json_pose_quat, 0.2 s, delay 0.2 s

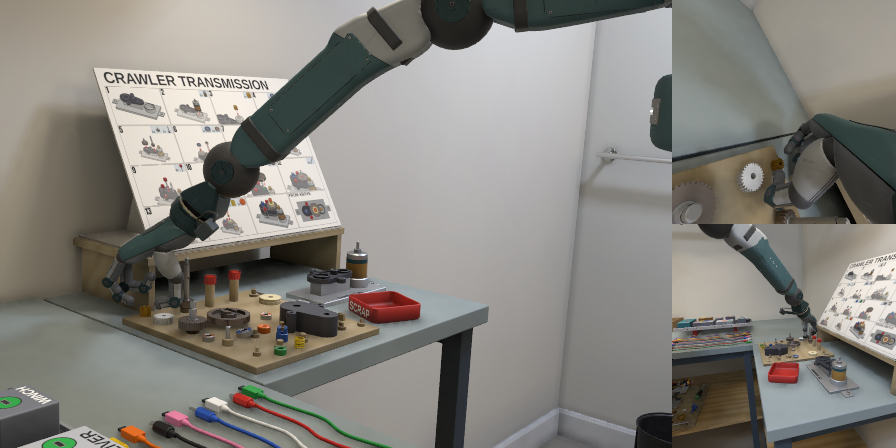R 787 150 19, 5 -7 -100, 96 29 3, 16, tips 17 25 107, 17 68 108, 6 44 74. Base. Camera 125 1036 336, 39 -91 -17, -92 -40 5
{"arm": {"position": [0.787, 0.150, 0.019], "rotation": [0.041, 0.596, 0.801, -0.012], "gripper": 0.016, "thumb": [0.017, 0.025, 0.107], "index": [0.017, 0.068, 0.108], "middle": [0.006, 0.044, 0.074]}, "base": [0.000, 0.000, 0.000]}

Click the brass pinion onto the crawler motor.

{"arm": {"position": [0.787, 0.151, 0.015], "rotation": [0.042, 0.597, 0.801, -0.011], "gripper": 0.009, "thumb": [0.017, 0.029, 0.107], "index": [0.018, 0.063, 0.108]}}
